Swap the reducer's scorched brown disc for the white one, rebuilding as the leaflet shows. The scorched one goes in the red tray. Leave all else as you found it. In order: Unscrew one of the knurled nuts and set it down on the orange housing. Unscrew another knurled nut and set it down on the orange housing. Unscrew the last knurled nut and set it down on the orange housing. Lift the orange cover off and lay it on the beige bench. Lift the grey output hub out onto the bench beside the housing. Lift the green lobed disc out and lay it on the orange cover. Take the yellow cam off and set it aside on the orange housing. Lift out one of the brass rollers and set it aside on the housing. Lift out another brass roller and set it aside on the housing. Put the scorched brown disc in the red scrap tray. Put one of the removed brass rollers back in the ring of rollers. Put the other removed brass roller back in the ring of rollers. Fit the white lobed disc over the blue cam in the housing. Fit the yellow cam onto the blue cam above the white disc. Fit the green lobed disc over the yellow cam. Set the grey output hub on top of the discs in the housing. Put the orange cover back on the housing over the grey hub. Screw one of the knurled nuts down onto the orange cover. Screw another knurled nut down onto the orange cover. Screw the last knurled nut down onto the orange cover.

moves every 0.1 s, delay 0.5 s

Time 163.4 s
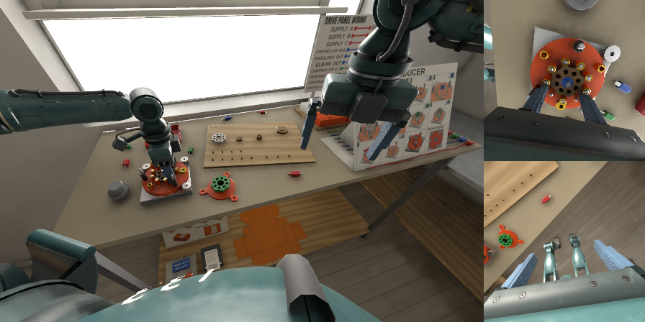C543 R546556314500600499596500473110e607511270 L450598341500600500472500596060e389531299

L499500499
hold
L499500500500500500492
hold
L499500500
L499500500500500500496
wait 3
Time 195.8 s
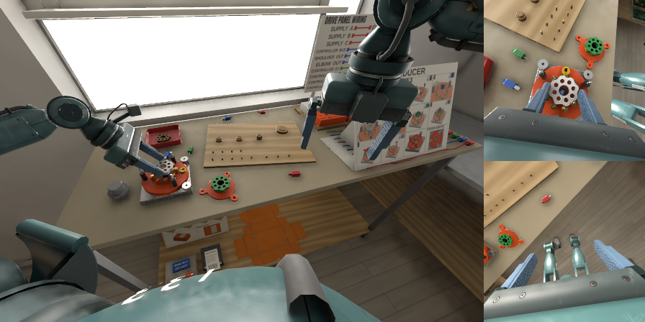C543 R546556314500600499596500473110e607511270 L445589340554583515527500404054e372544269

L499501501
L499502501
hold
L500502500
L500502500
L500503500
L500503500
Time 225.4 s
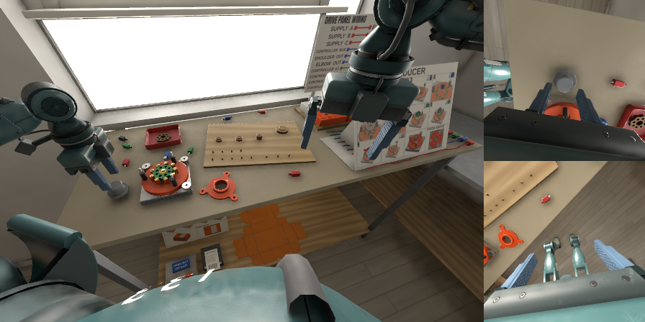C543 R546556314500600499596500473110e607511270 L415592328500600501481499598048e372547266

L499504500
L498508500
L498513499
L499515500
L500510500
hold
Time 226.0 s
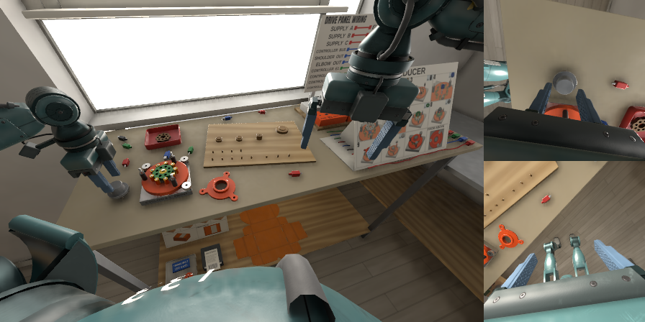C543 R546556314500600499596500473110e607511270 L415593328500600501481499598048e372547266

hold
L500500500500500500482
hold
hold
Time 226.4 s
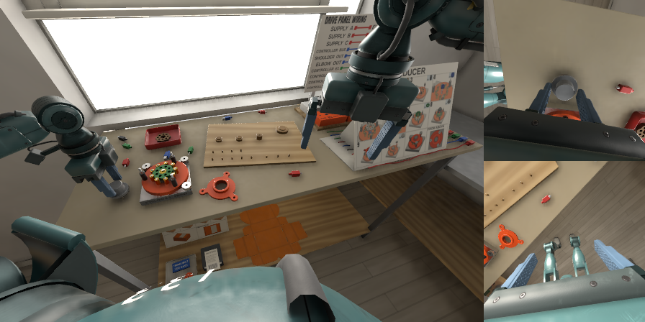C543 R546556314500600499596500473110e607511270 L414598328500600501480500598048e372548265

hold
hold
L500500500500500500493
L500500500500500500504
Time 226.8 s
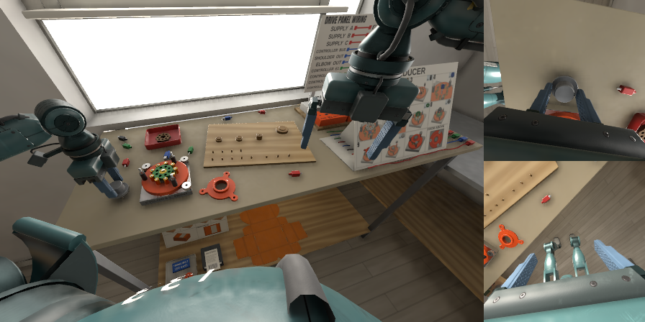C543 R546556314500600499596500473110e607511270 L414598328500600501480499598037e372548265

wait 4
L499492500
L499482500
L500473500
L501467500
L501464501
L501463501
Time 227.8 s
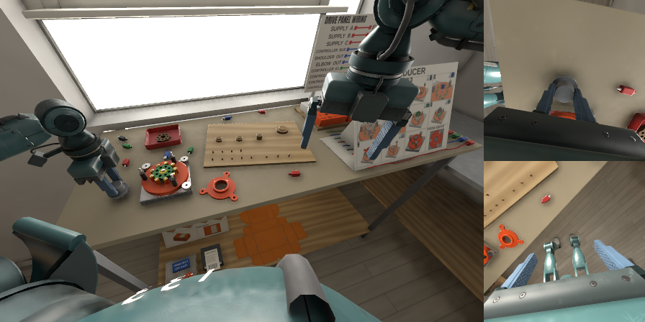C543 R546556314500600499596500473110e607511270 L414597328500600501480499598035e372548265

L507463503
L516467507
L528479512
L537491515
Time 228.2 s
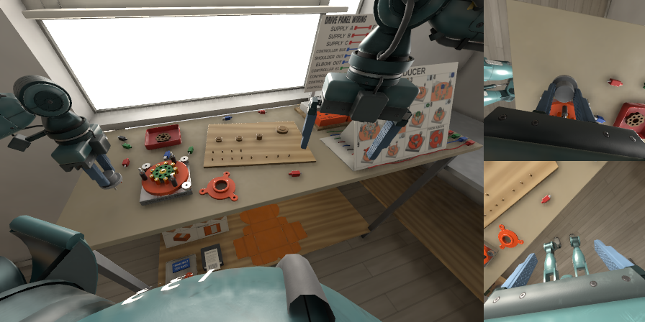C543 R546556314500600499596500473110e607511270 L414584328500600501481499598035e372546267

L541498517
L541500517
L538505515
L533510513
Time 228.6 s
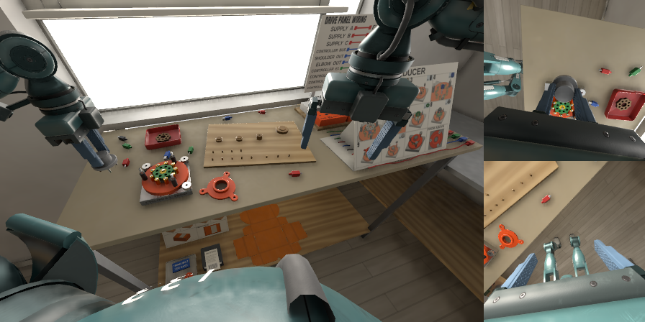C543 R546556314500600499596500473110e607511270 L421570330500600501481499598035e374539275

L522518508
L511523504e505499507
L504523502e501501502
L501518500
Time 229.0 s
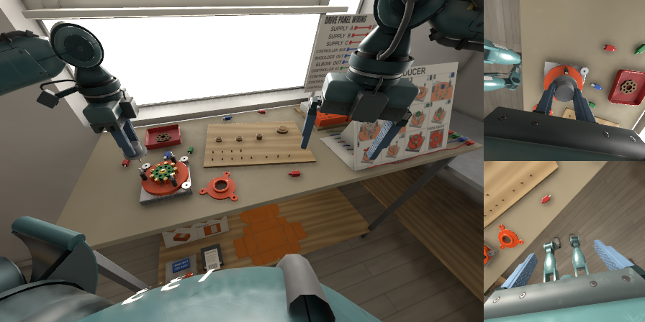C543 R546556314500600499596500473110e607511270 L439570337500600500481500598035e382529289

L500514499
L500509500
L499505500
hold
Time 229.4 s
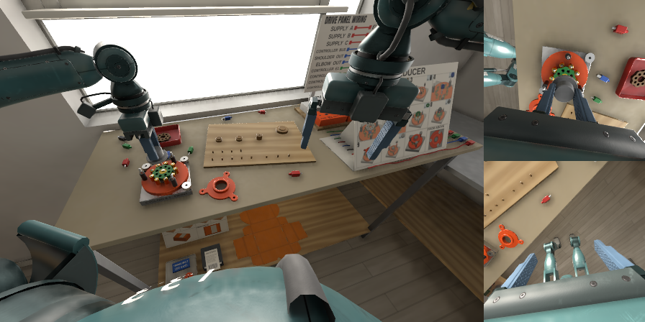C543 R546556314500600499596500473110e607511270 L445579340500600500481500598035e385528294

L500500500
hold
hold
L500500500
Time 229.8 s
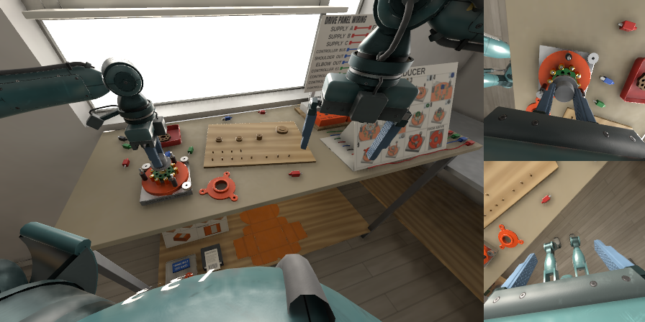C543 R546556314500600499596500473110e607511270 L445584340500600500481500598035e385529293

L499501500
L499503500
L500504500
L500505500
L500506500
L500506500
L500505500
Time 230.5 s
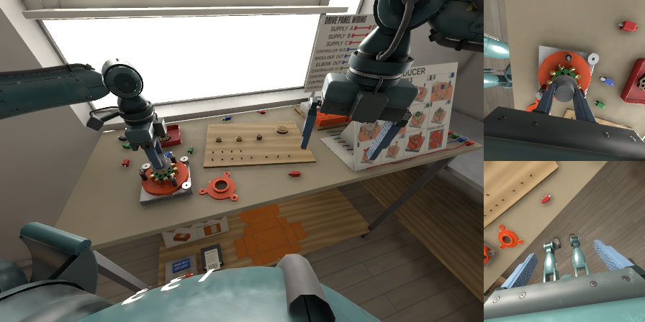C543 R546556314500600499596500473110e607511270 L445585340500600500481500598035e385529293

L500505500
L500505500
L500505500
L500505500
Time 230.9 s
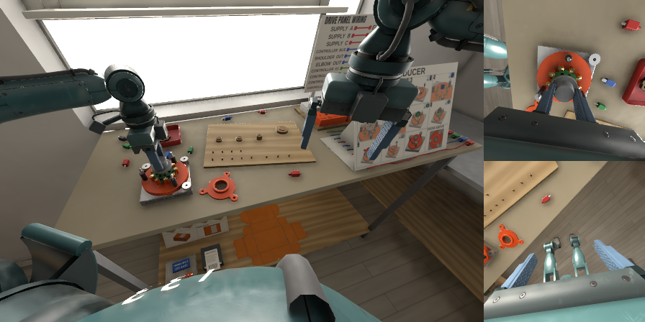C543 R546556314500600499596500473110e607511270 L445587340500600501481500598035e385530294

L500504500
hold
hold
L500500500
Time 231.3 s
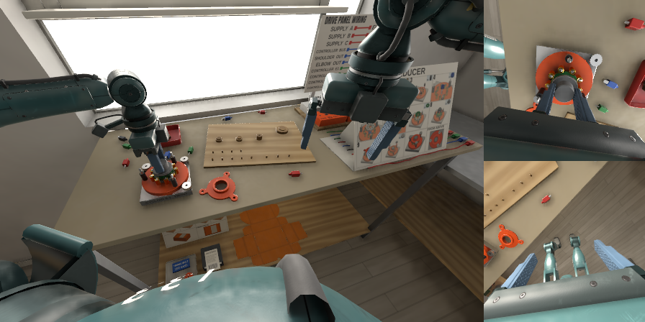C543 R546556314500600499596500473110e607511270 L445589340501600500481500598035e385530294

hold
L500500500500500500511
hold
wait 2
L500496500
